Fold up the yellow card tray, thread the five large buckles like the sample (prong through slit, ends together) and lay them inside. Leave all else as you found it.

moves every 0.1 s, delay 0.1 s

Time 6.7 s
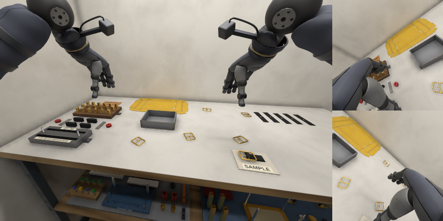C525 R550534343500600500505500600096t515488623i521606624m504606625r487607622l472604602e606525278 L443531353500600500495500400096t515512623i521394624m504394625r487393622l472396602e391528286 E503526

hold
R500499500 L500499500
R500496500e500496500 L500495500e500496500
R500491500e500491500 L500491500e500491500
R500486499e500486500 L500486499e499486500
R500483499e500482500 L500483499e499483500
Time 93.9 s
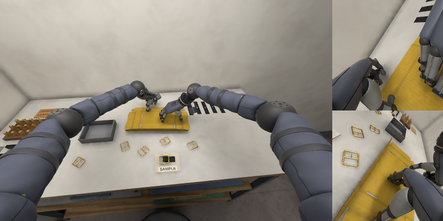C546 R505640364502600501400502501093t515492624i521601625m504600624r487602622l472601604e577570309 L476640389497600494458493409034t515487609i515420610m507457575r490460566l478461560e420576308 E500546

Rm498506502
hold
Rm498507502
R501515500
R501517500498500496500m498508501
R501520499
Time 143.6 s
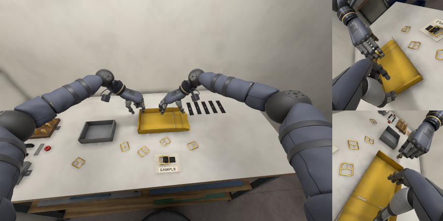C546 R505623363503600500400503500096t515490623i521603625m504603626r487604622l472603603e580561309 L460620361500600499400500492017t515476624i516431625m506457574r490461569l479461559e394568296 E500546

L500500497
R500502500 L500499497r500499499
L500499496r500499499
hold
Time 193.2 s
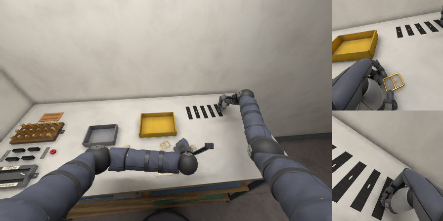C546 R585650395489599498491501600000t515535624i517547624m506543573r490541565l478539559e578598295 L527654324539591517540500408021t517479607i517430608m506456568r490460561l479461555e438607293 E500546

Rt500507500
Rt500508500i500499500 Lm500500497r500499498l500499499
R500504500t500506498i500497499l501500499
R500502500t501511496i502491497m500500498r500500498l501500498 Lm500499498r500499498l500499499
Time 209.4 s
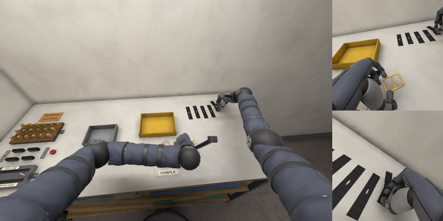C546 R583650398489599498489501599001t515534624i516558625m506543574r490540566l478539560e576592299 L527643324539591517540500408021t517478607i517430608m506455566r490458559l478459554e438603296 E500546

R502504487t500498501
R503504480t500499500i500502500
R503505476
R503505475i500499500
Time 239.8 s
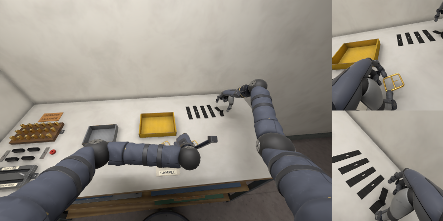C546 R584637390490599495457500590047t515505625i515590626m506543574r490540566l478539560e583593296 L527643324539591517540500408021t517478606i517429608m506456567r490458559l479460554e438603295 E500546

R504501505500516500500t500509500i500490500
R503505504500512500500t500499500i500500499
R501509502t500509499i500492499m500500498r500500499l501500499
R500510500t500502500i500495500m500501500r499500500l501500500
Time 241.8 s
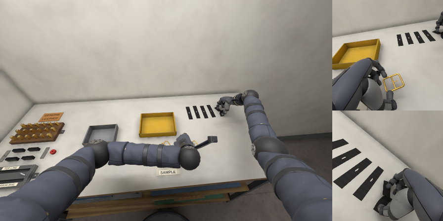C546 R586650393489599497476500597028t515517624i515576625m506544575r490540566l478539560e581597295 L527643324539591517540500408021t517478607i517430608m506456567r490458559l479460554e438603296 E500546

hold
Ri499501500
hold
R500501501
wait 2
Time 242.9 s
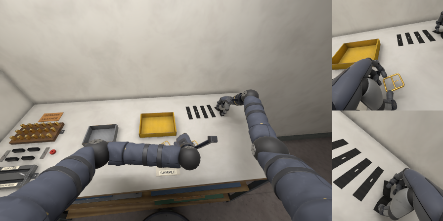C546 R586650392489599497475500597029t515517624i515578625m506544575r490540566l478539560e580596295 L527643324539591517540500408021t517478607i517430608m506456567r490458559l479460554e438603295 E500546

R500506498t501479499i501519498 Lt501498499i500504498
Rt500482499i500506500
Ri500497501
Ri500494501
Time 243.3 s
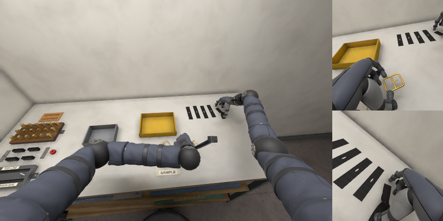C546 R586651392489599497476500597059t516496624i515598625m506544575r490540566l478539560e580596295 L527643324539591517540500408021t518479607i517430608m506456567r490458559l479460554e438603296 E500546

Rt499499500i500496501
Rt499517502i500484502m500500498r500500498l501500498
Rt500531501i501472500m500500497r500500497l501500497
Rt501538499i502467498m500500497r500500497
R501507499t501530497i502476496m500500497r500500497l501500497
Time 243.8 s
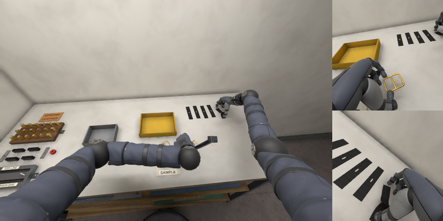C546 R586650393489599497476500597043t515505625i515583627m506544573r490540565l479539558e581597295 L527643324539591517540500408021t518479607i517430608m506456567r490458559l479460554e438603296 E500546

Rt501527493i502483494m500500497r500500497
Rt498489499i498517501m500500502r500500502l500500502
Rt498469501i498530503m500499504r500500502l500500502
Rt497458501i498533503
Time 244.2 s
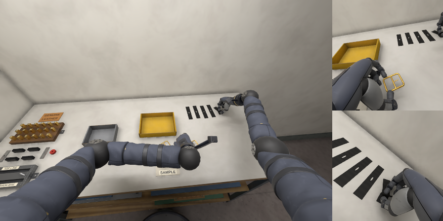C546 R586651392489599497476500597004t517533621i517560622m506544570r491540562l479539556e580596295 L527643324539591517540500408021t518479607i517430608m506456567r490458559l479460554e438603296 E500546

Rt498465498i499527500m500500502r500500502l500500502
Rt501473496i500520498
Rt502490498i500515498
Rt501509502
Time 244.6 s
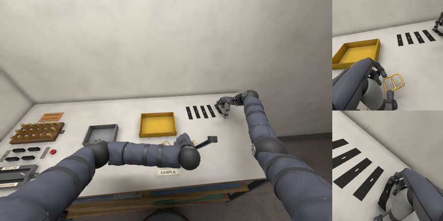C546 R586651392489599498475500597065t515489622i515595625m506543574r491540565l479539559e581597295 L527643324539591517540500408021t518479607i517430608m506456567r490458559l479460554e438603296 E500546

Rt499514503i500502500
R499501499i500496501
R499498500t499522503i500479503m500500498r500501498l500500498
R500494500t501531501i502466501m500500497r500500497l500500497
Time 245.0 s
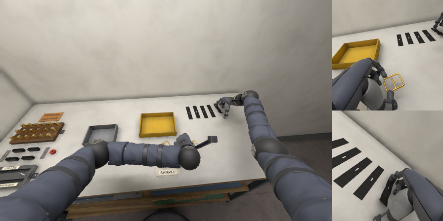C546 R586651392489599497476500597062t515495624i515601624m506543574r490540566l479539559e581597295 L527643324539591517540500408021t518479607i517430608m506456567r490458559l479460554e438603296 E500546

R500489500t501533498i502465498m500500497l501500497
R500489500t501522496i501478496m500500497r500500497l501501497
Rt499480500i498521500m500500503r500500502l500500502
Rt499472501i498529501m500500502r499501503
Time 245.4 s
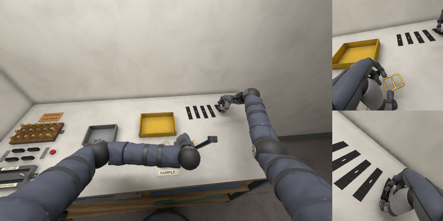C546 R586647392489599497475500597008t516530623i517562624m506544571r491540562l479539556e581597294 L527643324539591517540500408021t518479607i517430608m506456567r490458559l479460554e438603295 E500546

R500500500m500500502l500500504
Rm500500501r500500502
R500498503t500513500i500493500l500500501
R498493512500501500500i500486500
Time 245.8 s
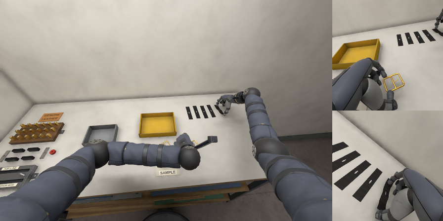C546 R586647392489599497475500597049t515503624i515591625m506543573r490541566l479539560e581597294 L527643324539591517540500408021t518479607i517430608m506456567r490458559l479460554e438603295 E500546

R496488518500502500500i500487500
R497487512t500509499i500488500
R499488503t500508499i500488500
R501490499t500508500
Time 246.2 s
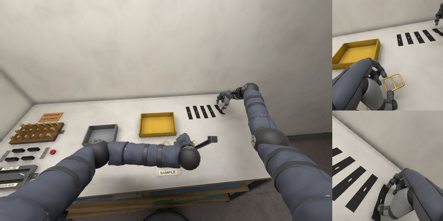C546 R585643397489599497477500597026t515518625i515576625m506543574r490540566l479539560e579590299 L527643324539591517540500408021t518479607i517430608m506456567r490458559l479460554e438603295 E500546

R501490499t500501500i500495500
R500489500t500502500i500498500
R499489500t501500500
R500492500t501509498i501491498m500500499r500500498l500500499
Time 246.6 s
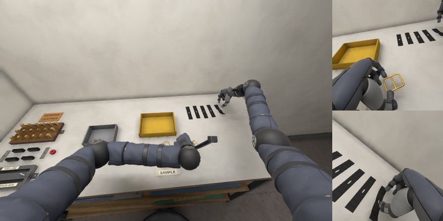C546 R585639397489599497477500597016t515524624i515567625m506543574r490540566l479539560e580590299 L527643324539591517540500408021t518479607i517430608m506456567r490458559l479460554e438603295 E500546

R500495500t500503500i500499500m500500501r499500500 Lt499498499
R500496500t500509498i501492498m500500499r500500499
R500497500t499497501i499504501m500501500
R500498500t500497501r500500501l501500501
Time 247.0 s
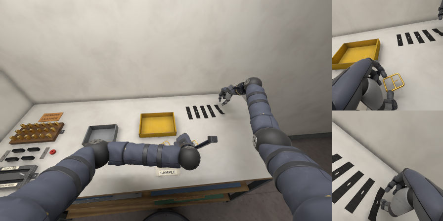C546 R585636397489599497477500597008t515530623i516562624m506543574r490540565l478539559e580590299 L527643324539591517540500408021t517479607i517430608m506456567r490458559l479460554e438603295 E500546

R500497500m500500501r500500501
hold
hold
hold
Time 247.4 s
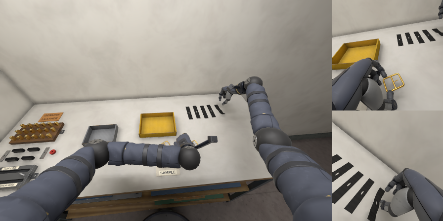C546 R585635397489599497477500597012t515527624i515566625m506544574r490540566l479539560e580590299 L527643324539591517540500408021t517479607i517430608m506456567r490458559l479460554e438603295 E500546

R501515497499502499500
R503529496499503499500
R502531497
R501525499
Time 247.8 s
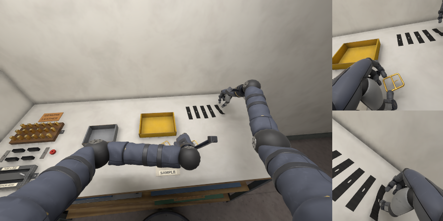C546 R586641396490599496479501598013t515527624i515566625m506544574r490540566l479539560e580591298 L527643324539591517540500408021t517479607i517430608m506456567r490458559l479460554e438603295 E500546

R500518500
R500513500
R500510500
R500509500
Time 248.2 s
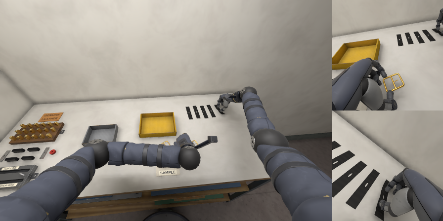C546 R586650396490599496480501598013t515527624i515566625m506544574r490540566l479539560e579591299 L527643324539591517540500408021t517479607i517430608m506456567r490458559l479460554e438603295 E500546

R500507499
Rt500501500
hold
hold
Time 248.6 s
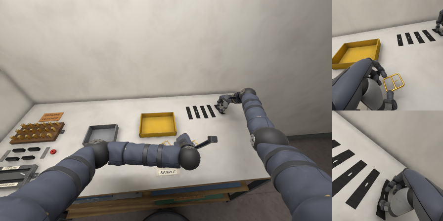C546 R586650397490599497480501598012t515527624i515565625m506544574r490540566l479539560e579590300 L527643324539591517540500408021t517479607i517430608m506456567r490458559l479460554e438603296 E500546

R499507500t499505500i500498501
R499507502t500505500i501496500
R499507504t500506500i501496500
R499507504t500506500i501495500
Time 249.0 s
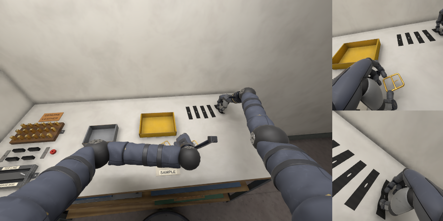C546 R586650398490599497480501598009t515529625i516562625m506544574r490540566l479539560e579588301 L527643324539591517540500408021t517479607i517430608m506456567r490458559l479460554e438603296 E500546

R499507504t500501499
R499507503i500496500e497473512
R498507501i500495500e498483508
hold
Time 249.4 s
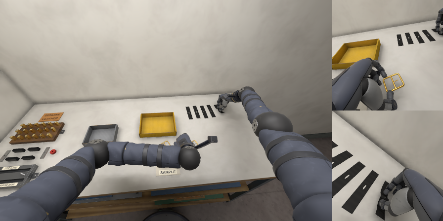C546 R586651399490599497480501598006t516528624i516556625m506544574r490540566l479539560e577578306 L527643324539591517540500408021t517479607i517430608m506456567r490458559l479460554e438603296 E500546

Rt499501500i500496500
Ri500496500
Ri501496499
Ri501495498
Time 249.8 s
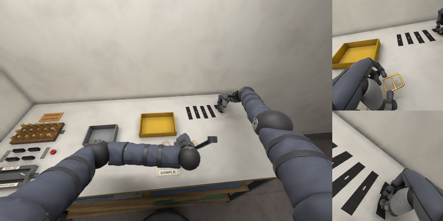C546 R585651399490599497480501598003t515529624i517551626m506544574r490540566l479539560e577577306 L527643324539591517540500408021t517479607i517430608m506456567r490458559l479460554e438603296 E500546

Rt501506500i501496499l500500499
Rt501510498i501495498m500500497r500500498l500500498
Rt501514497i501492497r500500497l500500497
R501504499t501514497i501491496m500500497r500500497e502521492
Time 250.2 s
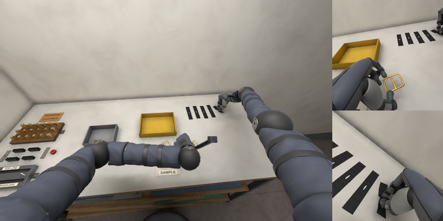C546 R585651399490599497480501598000t515531624i518546624m506544573r490540565l479539559e577577307 L527643324539591517540500408021t517479607i517430608m506456567r490458559l479460554e438603296 E500546

R501500496i502490496m500500497r500500497l501500497e505542483
R500497494m500500497r500500497
R500495496t502514496m500500497r500500497l501501498
R500491498t501514496i500490495m500500497r500500497l500500498
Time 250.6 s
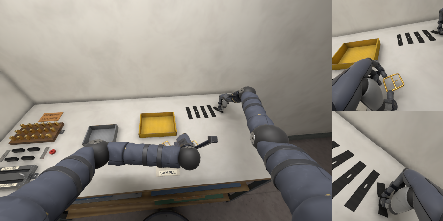C546 R585650397490599496480502598000t515532625i519546624m506544569r490540561l479539555e578588300 L527643324539591516540500408021t517479607i517430608m506456567r490458559l479460554e438603295 E500546

R499488499m500500497l500500498
R499487499m500500497r500501497l500500498
R500485500i498491496m500500497l500501498
R501484500m500501498
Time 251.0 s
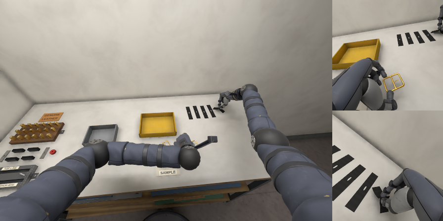C546 R585645397490599497480501598000t514534624i522545624m506544565r491541558l479540553e579590299 L527643324539591517540500408021t517479607i517430608m506456567r490458559l479460554e438603295 E500546

R500484500r499501499l500501499
R500489500m500501499l500501499
R500495500r499501499
R500499500r500502499
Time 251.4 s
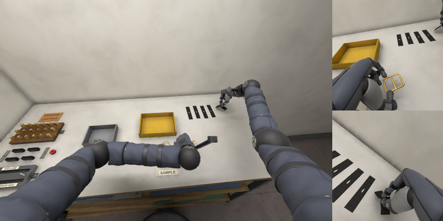C546 R586639397490599497480501598000t512534624i519545624m506545563r490542557l478541551e580591299 L527643324539591517540500408021t517479607i517430608m506456567r490458559l479460554e438603295 E500546

hold
Lt499497498i501504499
hold
R500498500t503511497i500492496
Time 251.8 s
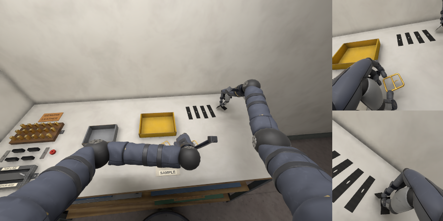C546 R585639397490599497480501598000t512534624i519545624m506545563r490543556l478541551e580590299 L527643324539591517540500408021t517478607i517430608m506456567r490458559l479460554e438603295 E500546

R500495500t503509497i500494497
R500491500t503508498i500494498
R500489499i501494498m500500501r500500501l500500501
R499489499t504507499m500500502r500499502
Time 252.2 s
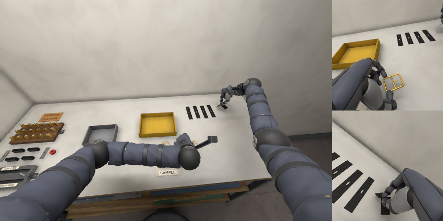C546 R586637397490599497480501598000t512534624i518547624m506545563r490543556l478541551e580590299 L527643324539591517540500408021t517478607i517429608m506456567r490458559l479460554e438603295 E500546

R499493500t504506499i501495498l501500502
Rm500499502r500499502l501499502
Rm500499502
Ri500497499
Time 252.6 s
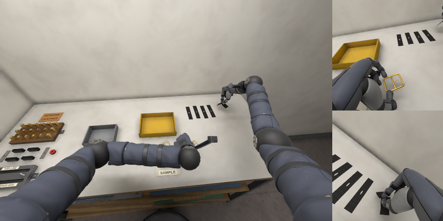C546 R585634397490599497480501598000t512534625i518546624m506544565r490542558l479541553e581590299 L527643324539591517540500408021t517478607i517429608m506456567r490458559l479460554e438603295 E500546

R499496499500499500500m500500502r500500501l500500501 L499497500
R496485498501496500500 L497489502500502500500
R491472495503492500500 L494480504500504500500
R481460490505488501500 L488472508500505500500
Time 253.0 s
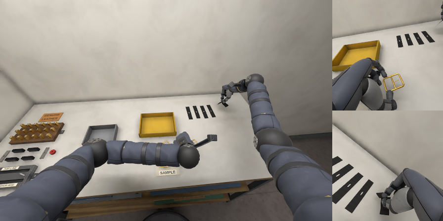C546 R584630396490599497476500597000t512534624i518546624m506544567r490542560l478540554e581590299 L526640325539591516538500407021t517478607i517429608m506456567r490458559l479460554e437602296 E500546

R472453485506485501500 L482468512500506500500e476481511
R466452482506484501500 L479466515499507499500e472478511
R462455481505484502500 L477467516499507499500e471478508
R460458480505484502500 L476468517500506500500e471479505
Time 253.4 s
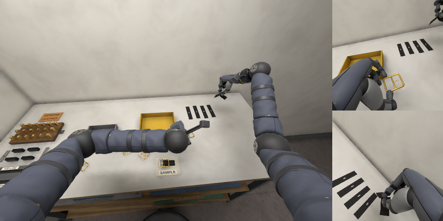C546 R572610390489599504456491589000t512534624i518546624m506544568r490542560l478540554e581594296 L519626330541590512529499404021t517478607i517429608m506456567r490458559l479460554e428595300 E500546

R459459480505484502500r500499501 L476468517500506500500e472479503
R458460479505484503500 L477469517500506500500e472479502
R458460480505484504500 L476470518500506500500e473479500
R457462480505485504500 L476470518499506499500e473480498
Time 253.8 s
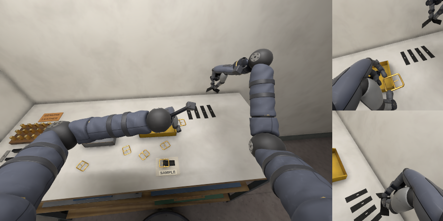C546 R554592382484598509437482575000t512534624i518546624m506544568r490541560l478540554e578595297 L509612337542590508520499402021t517478607i517429608m506456567r490458559l479460554e416585302 E500546

R456463480504485504500 L476470518499506499500e474479497
R455464479504484504500 L476470518500506500500
R455464480504484504500e493488509 L476470519500507500500
R454466480504485504500e501485508 L476470519500507500500
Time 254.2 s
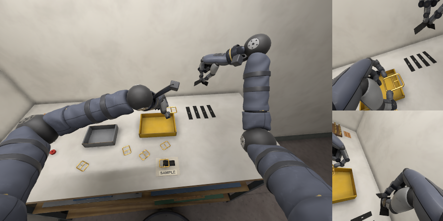C546 R535576373476596512422474557000t512534624i518546624m506544568r490541561l478540554e572592300 L498599345543590503511498401021t517478607i517429608m506456567r490458559l479460554e405577300 E500546

R454468481504484505500e499483509 L477469519500507500500
R454469481504484506500e496482510 L477469519500507500500
R452471482503484506500e496480510 L478470520499507499500t500498499
R449474484503483506500e494478510 L479469521499508499500
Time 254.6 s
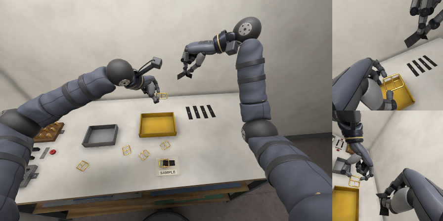C546 R514562365467594511413465536000t512534624i518546624m506544568r490541561l478540554e571585305 L488586353543590498500498400021t517478607i517429608m506456567r490458559l479460554e397568299 E500546

R451479486503483506500e495477510 L484470519500509500500
R460488491502485506500e497481507 L495477514500508500500
R472495497501490505500e498486505 L504486508500506500500
R487499500501495503500e499494502 L505493504
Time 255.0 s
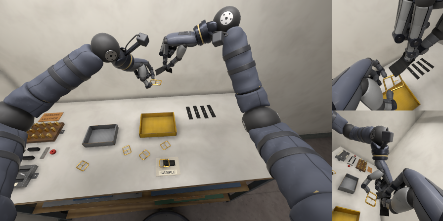C546 R495555359458591506410458513000t512534624i518546624m506544568r490541561l478540554e569575309 L483575360543590492488497401021t517478607i517429608m506456567r490458559l479460554e396562299 E500546

L502499501500501500500
R500499500500500501500
L499500499
hold
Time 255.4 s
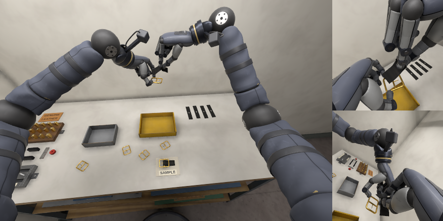C546 R492554359456590505411456511000t512534624i518546624m506544568r490541561l478540554e568574309 L484574361543590491486497401021t517478607i517429608m506456567r490458559l479460554e397561300 E500546

hold
hold
R500501500497506503500
R500502500495511505500
R500502500494513506500
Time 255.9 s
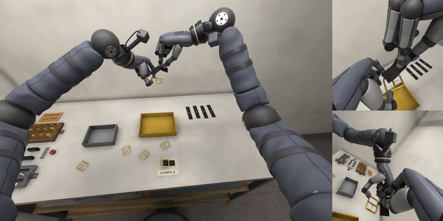C546 R492554359455589505412455515000t512534624i518546624m506544568r490541561l478540554e569575309 L484574361543590491486497401021t517478607i517429608m506456567r490458559l479460554e397561300 E500546

R500501500493513506500
R500502500493514506500
R499502501493514506500
R499501501494513506500
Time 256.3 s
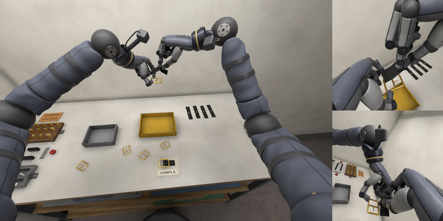C546 R492555360448585506422450536000t512534624i518546624m506544568r490541561l478540554e572581306 L484574361543590491486497401021t517478607i517429608m506456567r490458559l479460554e397561300 E500546

R499502500494512507500
R498505500497508511500
R497507500501503514500
R498505500501500510500 Lt501498499
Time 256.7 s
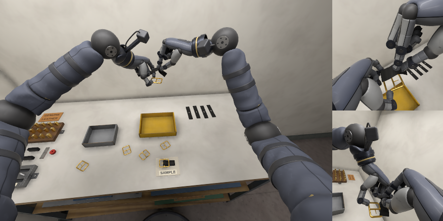C546 R491556360439579509435445553000t512534625i518546624m506544568r490541561l478540554e573588303 L484574361543590491486497401021t517478607i517429608m506456567r490458559l479460554e397561300 E500546

hold
hold
hold
hold
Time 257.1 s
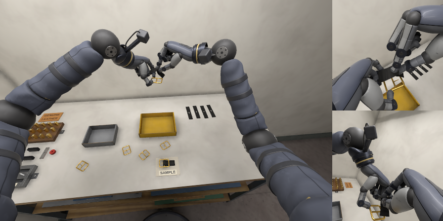C546 R490557360433573510441439552000t512534625i518546624m506544568r490541561l478540554e573592300 L484574361543590491486497401021t518478607i517429608m506456567r490458559l479460554e397561300 E500546

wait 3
R498501501497495500500
R497502501494490500500
R496501502493488500500
R495502502493487500500
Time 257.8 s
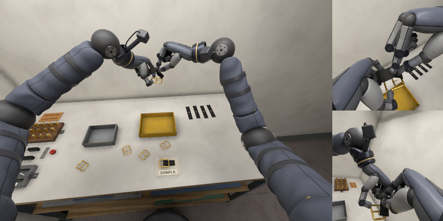C546 R490558360432574501437441550000t512534625i518546624m506544568r490541561l478540554e571591302 L484574361543590491486497401021t518478607i517429608m506456567r490458559l479460554e397561300 E500546

R496502502493487500500e494484509
R496502501493489500500e498482509
R497502501496493500500e499489505
R497504500
